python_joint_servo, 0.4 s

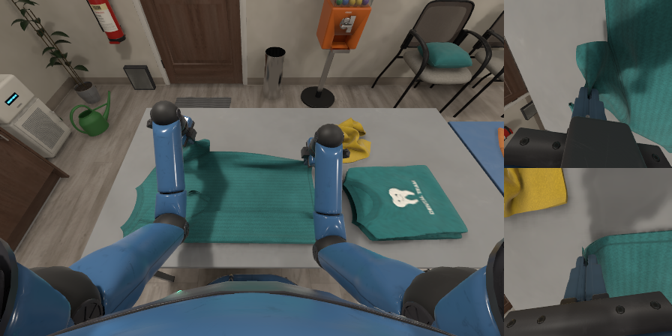R joints 0 17 109 0 -108 -90, 568 -218 843, 30 0 -95, -95 0 -30, 4. L joints 3 26 103 1 -106 -110, 631 239 897, 40 0 -92, -87 30 -38, 4. Torso joints 574. Base. Head 0 56. Camera 101 0 1488, 56 0 -83, 0 -100 0
right.servo_j([0.009, 0.292, 1.899, 0.007, -1.882, -1.577])
right.gripper.move(0.004)
left.servo_j([0.051, 0.456, 1.803, 0.024, -1.844, -1.921])
left.gripper.move(0.004)
torso.move(0.574)
base.move(0.000, 0.000, 0.000)
head.move(0.000, 0.977)

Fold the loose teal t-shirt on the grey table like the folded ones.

right.servo_j([0.009, 0.208, 2.021, 0.008, -1.822, -1.577])
right.gripper.move(0.001)
left.servo_j([0.057, 0.324, 2.048, 0.029, -1.821, -1.810])
left.gripper.move(0.002)
head.move(-0.002, 0.978)
